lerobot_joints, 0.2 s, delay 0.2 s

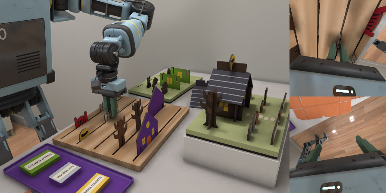R joints 68 102 -48 119 -81 90 -160, 310 -507 1057, 0 0 -100, 0 -100 0, 110. L joints 89 40 -99 113 69 -77 -1, 394 164 839, 0 0 -100, -97 -23 0, 14. Torso joints 475. Base. Camera 1026 -334 1235, -63 67 -40, 74 67 -5
{"right_j1.pos": 68.1, "right_j2.pos": 102.4, "right_j3.pos": -47.7, "right_j4.pos": 119.0, "right_j5.pos": -81.3, "right_j6.pos": 89.7, "right_j7.pos": -160.4, "right_grip.pos": 100, "left_j1.pos": 88.9, "left_j2.pos": 40.4, "left_j3.pos": -98.6, "left_j4.pos": 112.9, "left_j5.pos": 68.6, "left_j6.pos": -77.2, "left_j7.pos": -0.5, "left_grip.pos": 13, "t1.pos": 475.2, "forward.pos": 0.0, "left.pos": 0.0, "turn_left.pos": 0.0}

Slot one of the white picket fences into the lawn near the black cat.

{"right_j1.pos": 68.1, "right_j2.pos": 102.4, "right_j3.pos": -47.7, "right_j4.pos": 119.0, "right_j5.pos": -81.3, "right_j6.pos": 89.7, "right_j7.pos": -160.4, "right_grip.pos": 100, "left_j1.pos": 89.4, "left_j2.pos": 40.7, "left_j3.pos": -98.3, "left_j4.pos": 113.5, "left_j5.pos": 69.2, "left_j6.pos": -77.7, "left_j7.pos": -0.4, "left_grip.pos": 0, "t1.pos": 475.2, "forward.pos": 0.0, "left.pos": 0.1, "turn_left.pos": 0.0}
